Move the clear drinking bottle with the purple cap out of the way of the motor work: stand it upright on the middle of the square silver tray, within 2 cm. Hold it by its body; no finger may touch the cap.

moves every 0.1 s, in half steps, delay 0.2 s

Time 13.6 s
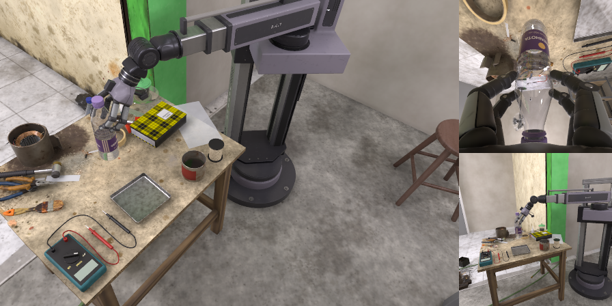C548 R424686439451579463561501421051t518464646i518531646m482531646r482465646e474638477

R573498420500484500500
R570500424498484500500
R568500427498484500500
R556500437500486500500
R546500449500488498500
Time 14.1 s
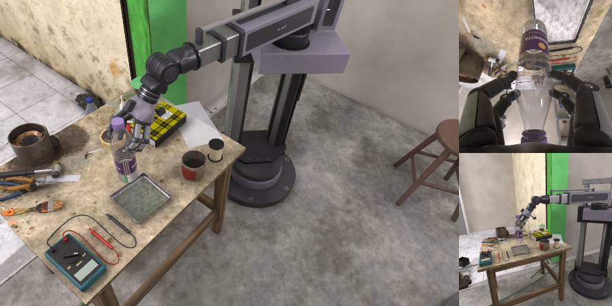C548 R443686418457579456572501430051t518464646i518531646m482531646r482465646e487638463

R534500461500492498500
R526500473498494500500
R514500485
R505500495500498500500
hold
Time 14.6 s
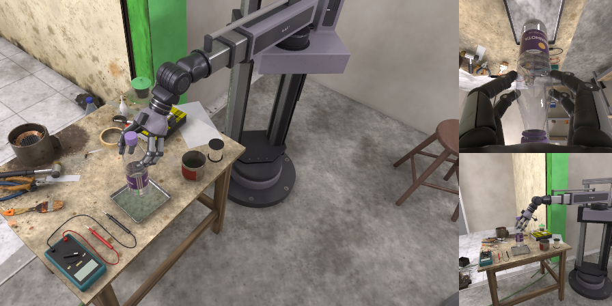C548 R451686409460578453576500435051t518464646i518531646m482531646r482465646e492638457

hold
hold
R500510502e500510500
R500526500e500526500
R500542500e498540500
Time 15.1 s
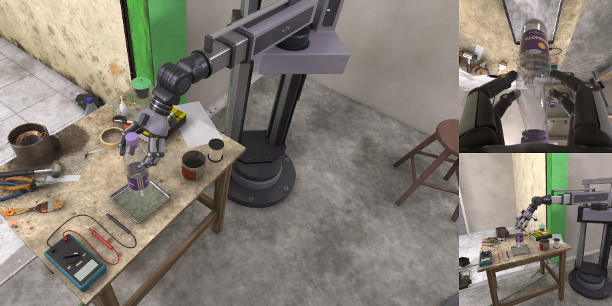C548 R451687408460579453576500436051t518464646i518531646m482531646r482465646e492639457

R500548500e498546498
R502546500e500548502
R502534500e500534500
R500516500e500516500
hold
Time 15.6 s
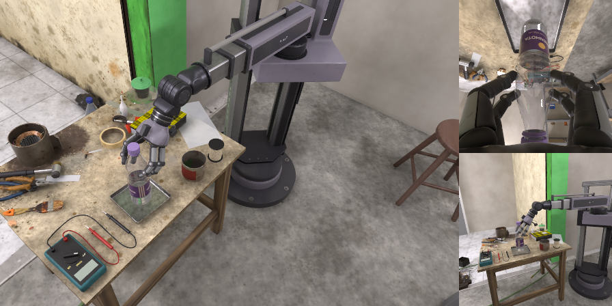C548 R452698408460579453576500436051t518464646i518531646m482531646r482465646e492649457

hold
hold
hold
R500502502t500504500i500493499m500493499r500510499
Rt500499500i500499500m500499500r500501500
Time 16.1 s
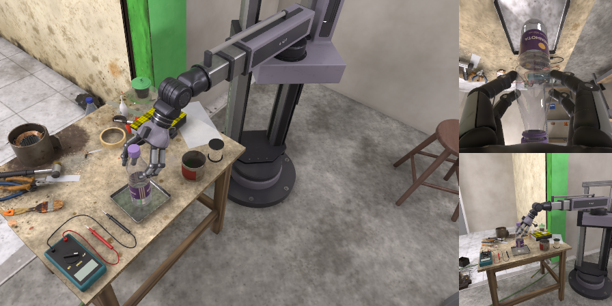C548 R452698408460578453576500436051t518464646i518531646m482531646r482465646e492650457

Ri500501500m500501500r500499500
Rt500498500i500501500m500501500r500499500
R500502502t500498500i500502500m500502500r500498500
R502500502t500497500i500502500m500502500r500498500
R505500505t500492500i500512500m500512500r500492500
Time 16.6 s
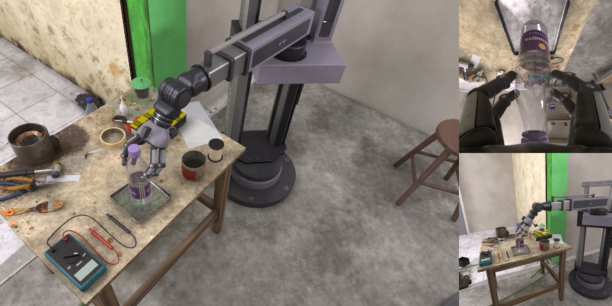C548 R452698409460579453576500436056t518461647i518534646m482534646r482462647e492650457

R508500509t500487500i500516500m500516500r500487500
R513498516498500500500t500484500i500520500m500520500r500483500
R521498525t500483500i500519500m500519500r500482500
R529496535498500502500t500483500i500519500m500519500r500482500
R534496541496500503500t500485501i500519500m500519500r500482500
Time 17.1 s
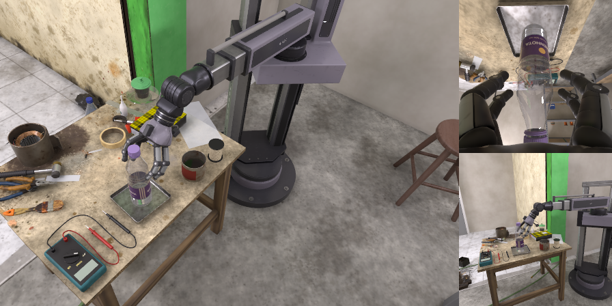C548 R454698411460578452576500436089t518446647i518551647m482551647r482448647e494650459

R537496544496500503500i500514500m500514500r500487500
R537496544t500494500
R536496542498500502500t500496499r500498500
R533496537498500502500t500498499
R526496530498500502500
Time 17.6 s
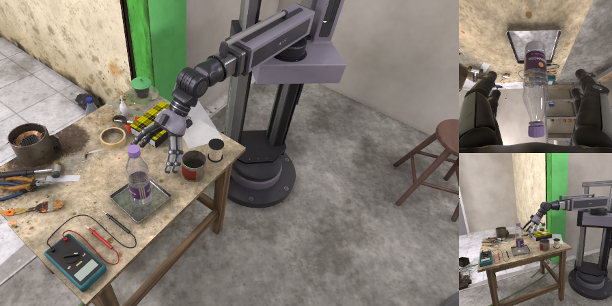C548 R464697423458576451576500436126t518427647i518574647m482574647r482426647e505650472

R516498519498500500500
R508500511
hold
hold
hold
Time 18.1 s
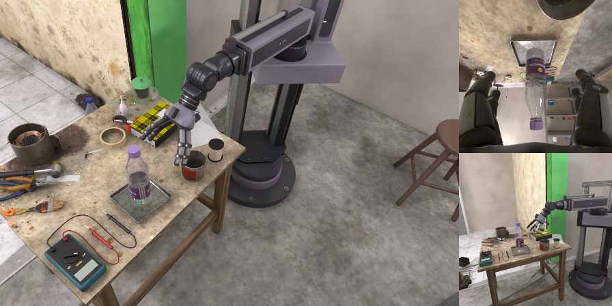C548 R468696428458575450576500436126t518426647i518574647m482574647r482426647e510650478

hold
hold
hold
hold
hold
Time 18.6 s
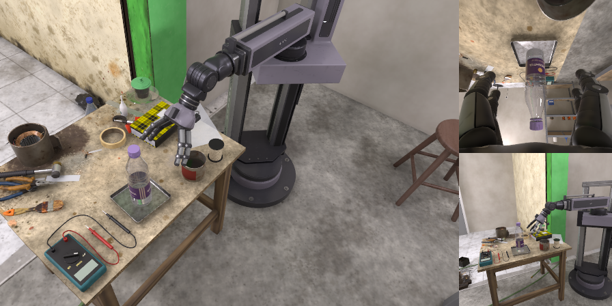C548 R468696428458575450576500436126t518426647i518574647m482574647r482426647e510650478

hold
hold
hold
hold
hold
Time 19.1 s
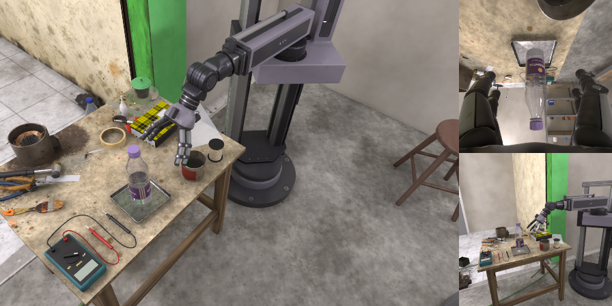C548 R468696428458575450576500436126t518426647i518574647m482574647r482426647e510650478

done
